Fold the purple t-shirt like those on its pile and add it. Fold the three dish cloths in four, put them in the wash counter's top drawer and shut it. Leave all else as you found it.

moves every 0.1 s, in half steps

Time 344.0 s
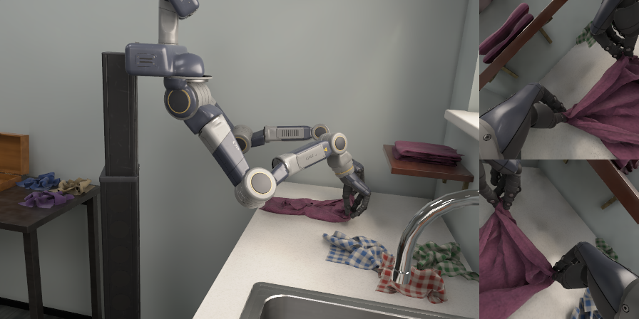C515 R593620563485599500599515504000t515540625i522553626m504551626r488547621l472549609e513588516 L606619610512599493413514548000t514461626i522448626m505447626r487453622l472451610e503583646

R516516497500500509500 L515520499
R515518495500500509500 L515520499
R514520497500500509500 L513520500
R510518497500500509500 L512516501
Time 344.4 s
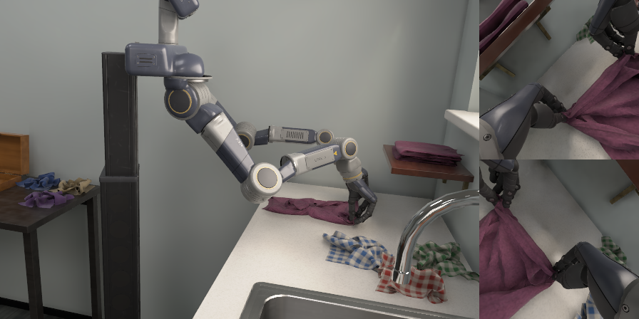C515 R596625562478598500597522504000t515540625i522553626m504551626r488547621l472549609e517585518 L610623610512599493413514548000t514461626i522448626m505447626r487453622l472451610e506579644

R508512498499500507500 L507514501
R504506498 L503506501
L498502501
hold
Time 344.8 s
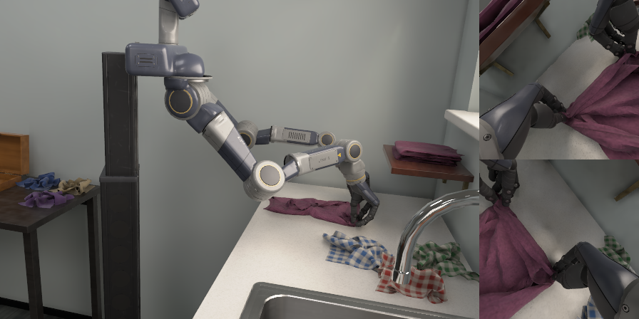C515 R597626562476597500597524504000t515540625i522553626m504551626r488547621l472549609e519583519 L611625610512599493413514548000t514461626i522448626m505447626r487453622l472451610e507578643

R496498502
hold
Rt505537480i497478490m501492495r499503501l499503501
Rt502513493i499497497m500507499r499512502l497513502
Rt500484499i499519500m500525501r498531502l499525501
